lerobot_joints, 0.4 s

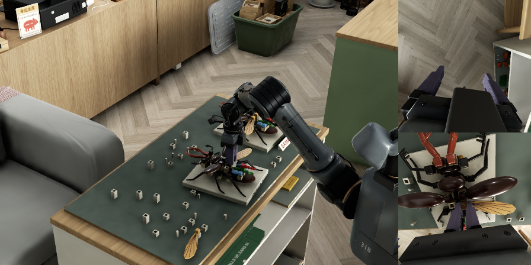R joints 149 26 85 108 45 40 -4, 102 -690 937, 0 2 -100, -86 -51 -1, 13. L joints 22 -10 -37 90 13 -115 26, 462 -38 707, 0 0 -100, 0 -100 0, 94. Torso joints 247. Base. Camera 1135 633 2110, -47 -70 -54, -84 55 2
{"right_j1.pos": 149.1, "right_j2.pos": 25.9, "right_j3.pos": 85.2, "right_j4.pos": 107.7, "right_j5.pos": 45.2, "right_j6.pos": 40.3, "right_j7.pos": -3.6, "right_grip.pos": 13, "left_j1.pos": 22.5, "left_j2.pos": -10.4, "left_j3.pos": -36.8, "left_j4.pos": 90.4, "left_j5.pos": 13.0, "left_j6.pos": -115.0, "left_j7.pos": 25.9, "left_grip.pos": 100, "t1.pos": 246.9, "forward.pos": 0.0, "left.pos": 0.0, "turn_left.pos": 0.0}

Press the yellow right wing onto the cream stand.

{"right_j1.pos": 149.0, "right_j2.pos": 26.3, "right_j3.pos": 85.3, "right_j4.pos": 107.8, "right_j5.pos": 45.4, "right_j6.pos": 39.9, "right_j7.pos": -3.7, "right_grip.pos": 0, "left_j1.pos": 22.5, "left_j2.pos": -10.3, "left_j3.pos": -36.8, "left_j4.pos": 90.6, "left_j5.pos": 13.0, "left_j6.pos": -115.3, "left_j7.pos": 25.9, "left_grip.pos": 100, "t1.pos": 245.3, "forward.pos": 0.0, "left.pos": -0.2, "turn_left.pos": 0.0}
